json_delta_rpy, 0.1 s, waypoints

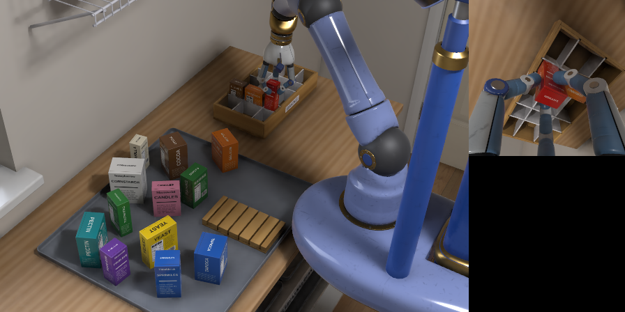R 486 -293 125, 2 10 -99, 100 -2 1, 23, tips 0 -17 146, 17 8 146, -20 9 146. Base. Camera -266 1177 1273, 39 -65 -65, -85 -52 1

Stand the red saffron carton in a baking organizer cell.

{"arm": {"position": {"x": 0.3, "y": 0.6, "z": -22.2}, "rotation": {"roll": 1.2, "pitch": 0.1, "yaw": -0.5}, "grip": 0.05, "thumb": {"thumb_x": -1.0, "thumb_y": 2.7, "thumb_z": -1.2}, "index": {"index_x": -9.5, "index_y": -1.6, "index_z": -3.5}, "middle": {"middle_x": 9.7, "middle_y": -1.3, "middle_z": -3.3}}, "base": {"forward": -0.1, "left": 0.5, "turn_left": 0.0}}
